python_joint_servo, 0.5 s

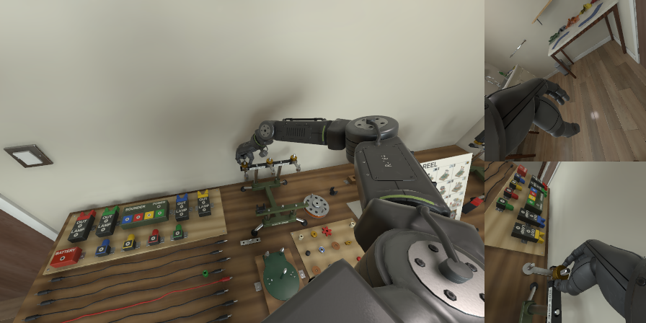R joints 85 57 -106 75 114 -37 -37, 592 -327 1019, -1 -2 -100, 75 66 -3, 12, tips 11 22 104, 14 56 105, 6 37 60, -8 34 53, -18 33 48. L joints 109 70 -129 61 67 -73 91, 469 685 1109, -1 0 -100, 8 -100 0, 44, tips 12 -11 105, 20 -67 105, 6 -68 105, -8 -34 55, -18 -33 50. Torso joints 869. Base. Head -30 43. Camera 126 -41 1545, 63 -37 -68, -51 -86 0
right.servo_j([1.476, 0.997, -1.857, 1.312, 1.991, -0.653, -0.644])
right.gripper.move(0.012)
right.move_thumb(0.011, 0.022, 0.104)
right.move_index(0.014, 0.056, 0.105)
right.move_middle(0.006, 0.037, 0.060)
right.move_ring(-0.008, 0.034, 0.053)
right.move_little(-0.018, 0.033, 0.048)
left.servo_j([1.905, 1.230, -2.244, 1.062, 1.176, -1.278, 1.595])
left.gripper.move(0.044)
left.move_thumb(0.012, -0.011, 0.105)
left.move_index(0.020, -0.067, 0.105)
left.move_middle(0.006, -0.068, 0.105)
left.move_ring(-0.008, -0.034, 0.055)
left.move_little(-0.018, -0.033, 0.050)
torso.move(0.869)
base.move(0.000, 0.000, 0.000)
head.move(-0.531, 0.752)

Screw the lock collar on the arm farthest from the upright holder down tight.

right.servo_j([1.634, 0.979, -2.077, 1.625, 0.899, -0.771, 1.235])
right.gripper.move(0.000)
right.move_thumb(0.015, 0.039, 0.099)
right.move_index(0.016, 0.039, 0.100)
right.move_middle(0.006, 0.037, 0.056)
right.move_ring(-0.008, 0.034, 0.050)
right.move_little(-0.017, 0.033, 0.045)
left.servo_j([1.908, 1.231, -2.244, 1.062, 1.175, -1.281, 1.593])
torso.move(0.868)
base.move(0.000, 0.000, -0.001)
head.move(-0.530, 0.752)
